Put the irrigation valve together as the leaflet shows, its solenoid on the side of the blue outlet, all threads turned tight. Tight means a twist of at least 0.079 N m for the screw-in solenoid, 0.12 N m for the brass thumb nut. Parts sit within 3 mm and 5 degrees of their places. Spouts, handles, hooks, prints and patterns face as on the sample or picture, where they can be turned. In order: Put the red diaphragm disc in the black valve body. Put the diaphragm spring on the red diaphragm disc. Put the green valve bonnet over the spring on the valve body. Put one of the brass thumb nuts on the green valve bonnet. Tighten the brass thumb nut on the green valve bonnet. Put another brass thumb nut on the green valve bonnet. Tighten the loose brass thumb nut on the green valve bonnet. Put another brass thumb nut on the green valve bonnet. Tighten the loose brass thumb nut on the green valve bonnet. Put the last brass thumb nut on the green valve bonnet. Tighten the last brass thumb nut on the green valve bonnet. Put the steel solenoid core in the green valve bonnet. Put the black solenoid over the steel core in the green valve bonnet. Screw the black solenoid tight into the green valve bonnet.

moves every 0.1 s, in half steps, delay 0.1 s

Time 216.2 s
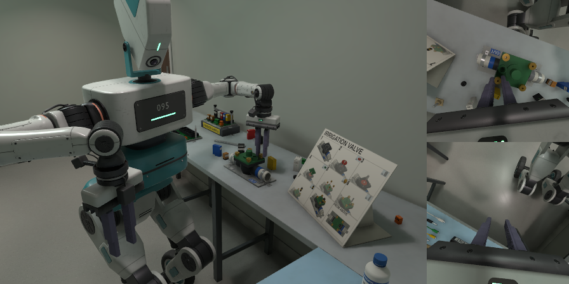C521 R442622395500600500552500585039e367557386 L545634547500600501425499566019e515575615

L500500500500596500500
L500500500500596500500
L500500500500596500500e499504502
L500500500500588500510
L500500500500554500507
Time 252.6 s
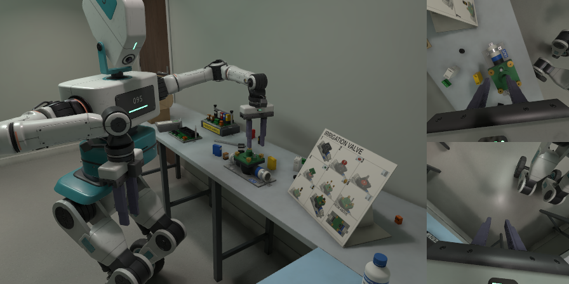C521 R438622423500600500530500596039e368558396 L539623551500600501403500475047e503555616

L503494507500566500500
L504500512500570500500
L506500528500554500500
L511500553502542501500
L517500580502538501500e469504547
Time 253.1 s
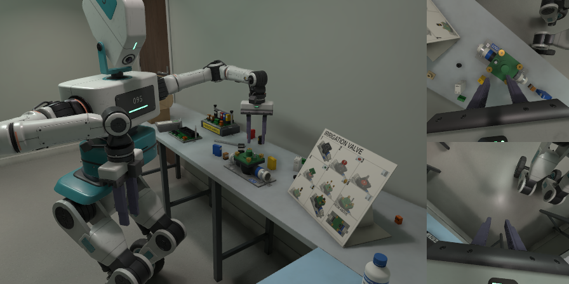C521 R438622423500600500530500596039e368558396 L541622558500600501404500529047e500557621

L521500600500536500500
L522500605500536500500
L523500604502538501500
L523500604502538501500
L520500604500538500500
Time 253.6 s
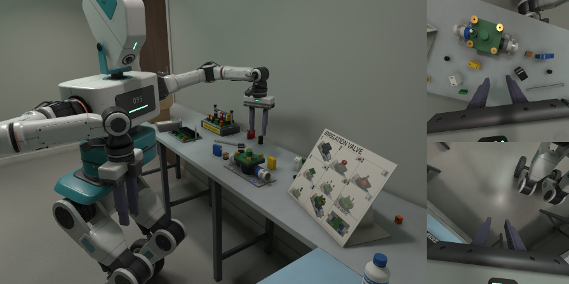C521 R439622423500600500530500596039e368558396 L547622587500600500420500560047e490561635

L522500605500538500500
L523500604503538499500
L522500602503538499500
L523504604501530498500
L523510604
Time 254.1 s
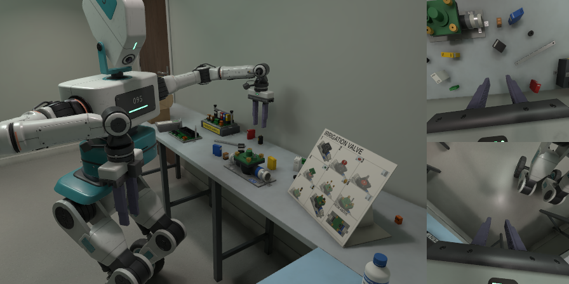C521 R438622423500600500530500596039e368558396 L553623616500600500445500583047e483564641

L520530594
L516556578
L511566553
L507554526
L503532509
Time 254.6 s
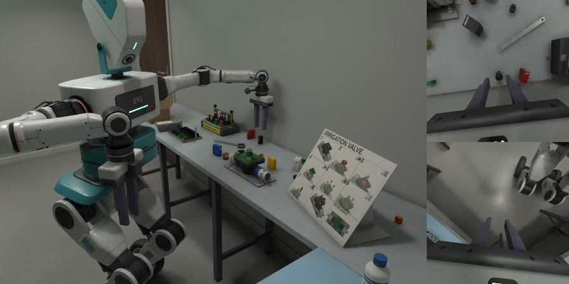C521 R439622423500600500530500596039e368558396 L557636634500600500446500584047e483566641

L502514501
hold
hold
L500500500
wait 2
L502514501
